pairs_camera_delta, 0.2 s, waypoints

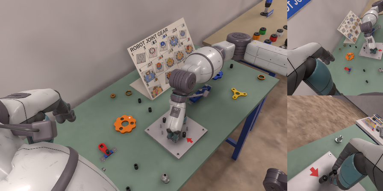R 141 178 918, 9 70 70, -45 66 -60, 4, tips 21 40 153, 24 72 155, 9 55 79. L -163 94 415, 9 71 70, 8 69 -72, 119, tips 21 14 152, 30 -130 154, 6 -130 154. Base. Camera 820, -9 -71 -70

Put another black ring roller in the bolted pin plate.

R: position x=+0 y=+0 z=+0 rotation rx=+0.1 ry=+0.2 rz=+0.1 grip=+1 thumb thumb_x=+0 thumb_y=+0 thumb_z=+0 index index_x=+0 index_y=+1 index_z=+0 middle middle_x=+0 middle_y=+0 middle_z=+0 | L: position x=+0 y=+0 z=+0 rotation rx=+0.1 ry=+0.0 rz=-0.5 thumb thumb_x=+0 thumb_y=+0 thumb_z=+0 | base forward=+0 left=+0 turn_left=+0.0
